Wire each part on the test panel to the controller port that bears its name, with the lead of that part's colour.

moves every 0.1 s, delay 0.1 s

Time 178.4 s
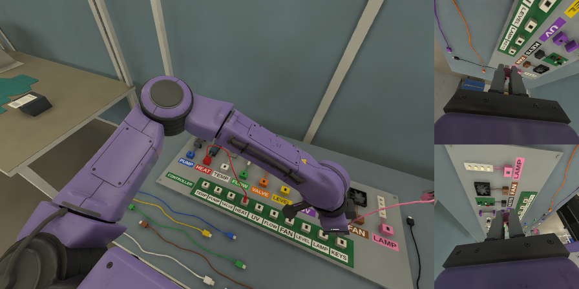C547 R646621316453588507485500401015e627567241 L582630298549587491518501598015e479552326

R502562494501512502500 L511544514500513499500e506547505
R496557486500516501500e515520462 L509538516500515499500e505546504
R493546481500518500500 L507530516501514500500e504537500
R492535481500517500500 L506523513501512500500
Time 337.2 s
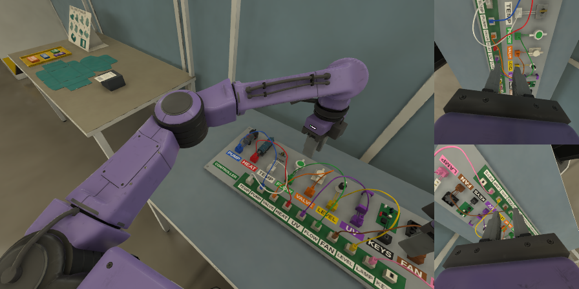C547 R598603281498600502407499464028e633559203 L569603346506600498583496556028e486558325

R444503497495512499500e495479535 L478503564505521503500
R444502497495513499500e493479538 L478503564506522503500
R445502497495512499500 L475503560506522503500
R447502496496512500500 L471503555506521503500
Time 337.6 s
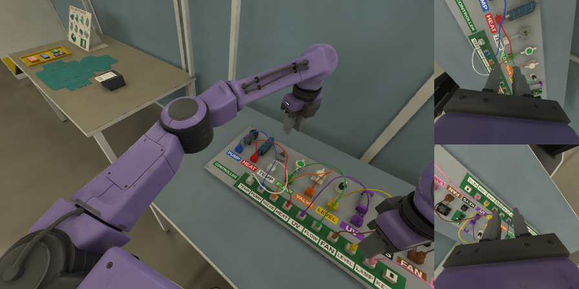C547 R578604280500600496402500479028e631551215 L560604369502600503595497531028e488561324

R454502497497510500500 L470503545505518503500
R462502497497508500500 L473502534504515502500
R477501498498505500500 L484501520503510501500
hold
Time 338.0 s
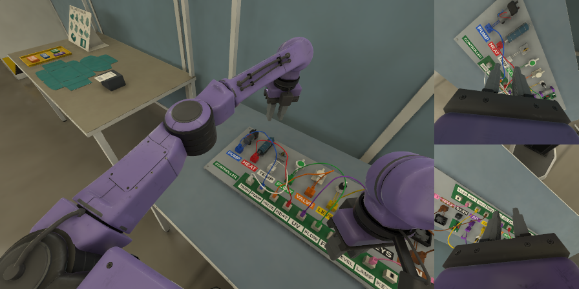C547 R563604279502600492400501491028e626543227 L550604384500600507600499510028e490562323

R498500500 L500500502
L501500500
hold
hold
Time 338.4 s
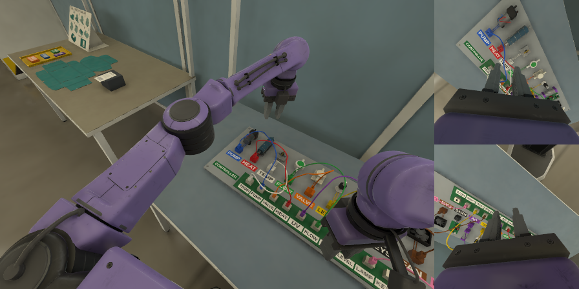C547 R561604279501600492400500492028e624541229 L549605386500600509600500507028e489562324

B500500497
B500500491
B500500483
B500500475
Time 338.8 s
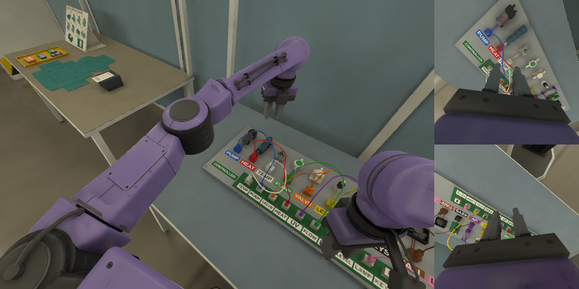C547 R562604279501600491400500492028e625541230 L549605386500600509600499507028e488562323

R501500499 L502499499 B500500469
B500500463
B500500457
L501500499 B500500451
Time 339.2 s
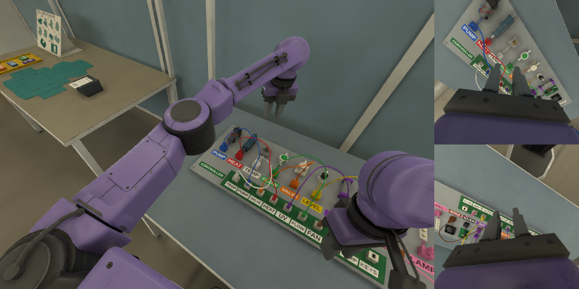C547 R561604278501600491400500492028e624542231 L549605386500600509600499507028e488562323

B500500446
B500500441
R500500499500501500500 B500500436
B500500431
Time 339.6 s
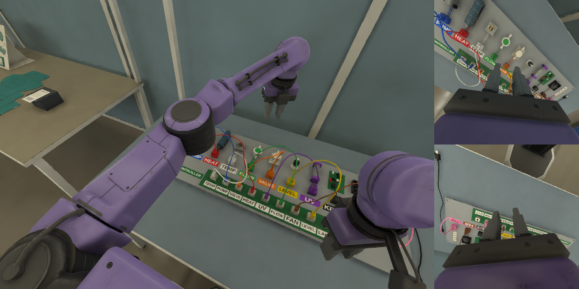C547 R561604278501600491400500492028e624542232 L549605385500600509600499507028e487562323

B500500427
L501499499 B500500424
R501500499 B500500421
B500500418
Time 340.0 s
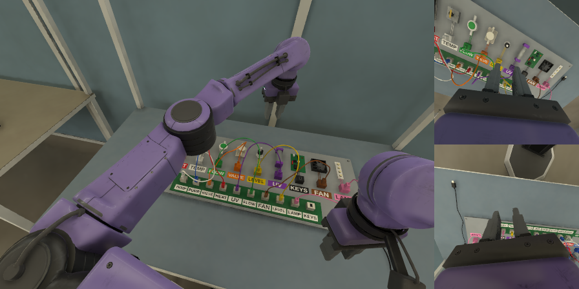C547 R561604278501600491400500493028e624541232 L550605385500600509600499507028e487562322

B500500416
B500500415
B500500415
B500500414
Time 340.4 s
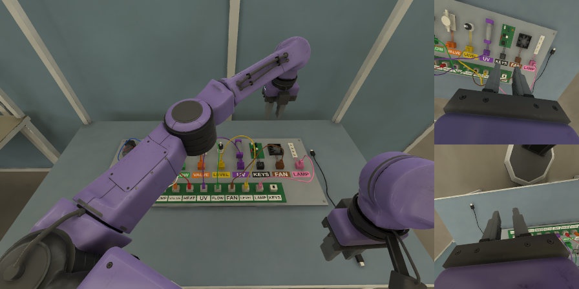C547 R562604278501600491400500493028e624542232 L550605385500600509600500507028e487562322

B500500414
B500500415
B500500417
B500500419
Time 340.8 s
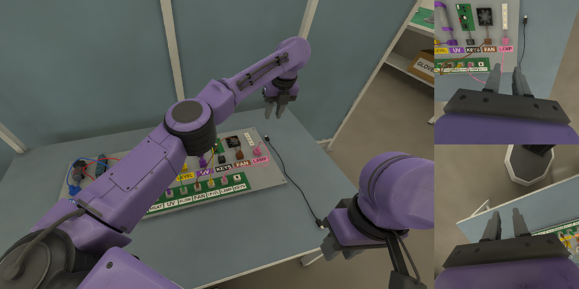C547 R562604278501600491400500493028e624542232 L550605385500600509600500507028e487562322

B500500421
B500500424
B500500428
B500500433
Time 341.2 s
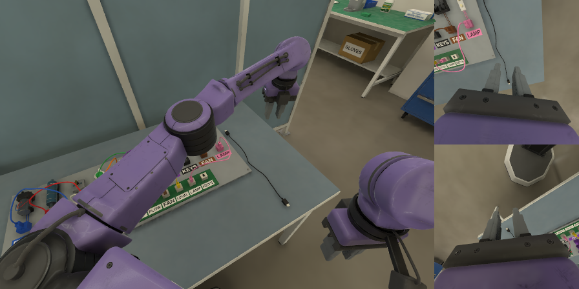C547 R562604278501600491400500493028e624542232 L550605385500600509600500507028e487562322

L499500500 B500500437
B500500442
B500500447
R499500500 B500500453
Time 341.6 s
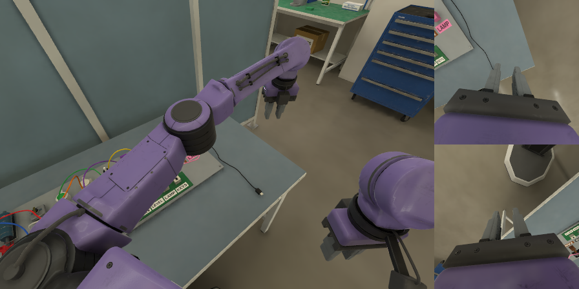C547 R562604278501600491400500493028e624542231 L549605385500600509600500507028e488562323

L499500501 B500500459
R499500501 B500500466
B500500472
L499500500 B500500479
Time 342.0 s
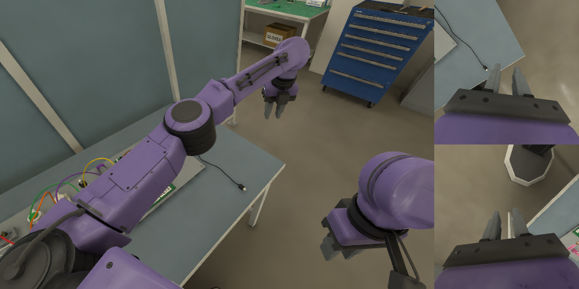C547 R562605278501600492400500493028e624542230 L549605386500600509600500507028e489562323

L499500500 B500500485
R499499500500499500500 L498500500 B500500492
B503500498
B513500501
